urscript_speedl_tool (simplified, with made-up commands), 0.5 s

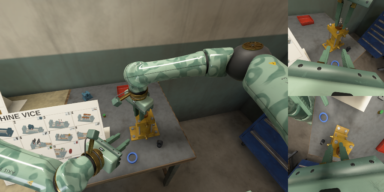R -20 425 326, 0 100 0, -72 0 69, 21. L -84 446 226, 46 49 74, 85 0 -53, 36. Base. Head -13 44. Camera 621, 0 69 72, 100 0 0

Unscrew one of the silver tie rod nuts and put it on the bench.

right: speedl(in_tool([0.002, 0.005, 0.023, 0.00, -0.01, 0.10]), a=5)
right: rq_move(207)
left: speedl(in_tool([0.000, 0.000, 0.000, 0.00, 0.00, 0.00]), a=5)
left: rq_move(171)
set_base([0.000, 0.000, 0.000])
set_head([0.00, 0.00])
